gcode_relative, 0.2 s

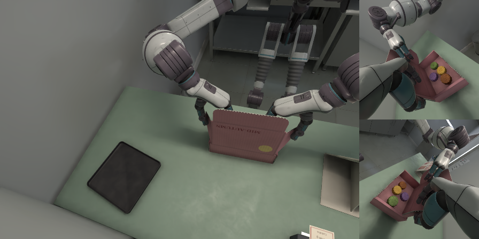R 730 -234 1058, 25 1 -97, -6 100 -1, 32, tips 20 34 151, 30 83 153, 7 90 154. L 714 -20 1057, 25 2 -97, -9 100 0, 49, tips 19 -23 153, 29 -92 155, 6 -94 155. Base. Camera 1103 -133 1654, -49 -30 -82, -33 93 -14

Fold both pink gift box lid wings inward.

T1 G91 G1 X-4.0 Y3.8 Z0.2 A0.2 B0.2 C-7.0 S33.9
T1 M100 (thumb) -0.6 -5.4 1.5
T1 M100 (index) 0.0 2.5 1.0
T1 M100 (middle) -0.2 1.4 0.8
T2 G91 G1 X-3.3 Y-3.9 Z-0.1 A-0.2 B0.2 C6.7 S44.7
T2 M100 (thumb) -0.1 -3.8 -0.1
T2 M100 (index) 0.5 2.7 -0.5
